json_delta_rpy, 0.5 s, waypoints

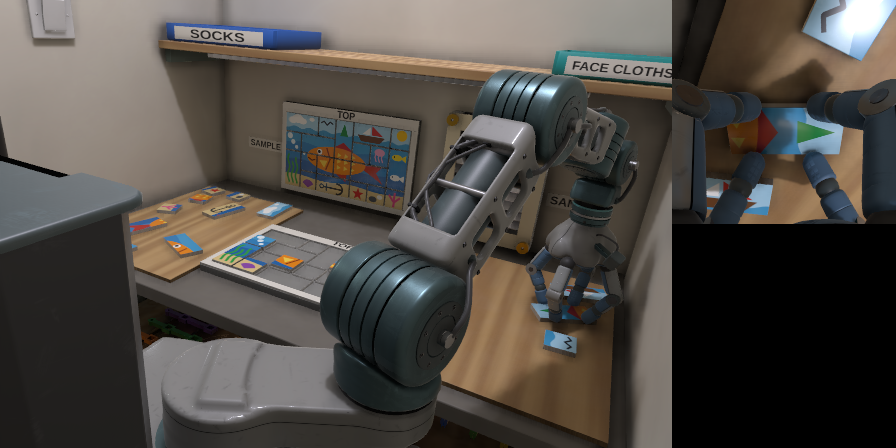R 586 -304 30, 0 0 -100, 30 95 0, 56, tips 0 -38 156, 38 0 156, 0 37 156, -37 0 156. Base. Camera -268 -282 455, 83 42 -37, 47 -88 6

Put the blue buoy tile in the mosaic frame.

{"arm": {"position": {"x": -0.6, "y": 2.0, "z": 12.5}, "rotation": {"roll": 0.0, "pitch": 0.1, "yaw": 0.0}, "grip": 0.25, "thumb": {"thumb_x": 0.0, "thumb_y": 13.0, "thumb_z": -3.9}, "index": {"index_x": -22.1, "index_y": 0.0, "index_z": -7.8}, "middle": {"middle_x": 0.0, "middle_y": -21.0, "middle_z": -6.9}, "ring": {"ring_x": 21.0, "ring_y": 0.0, "ring_z": -7.0}}, "base": {"forward": 0.2, "left": 0.0, "turn_left": 0.0}}
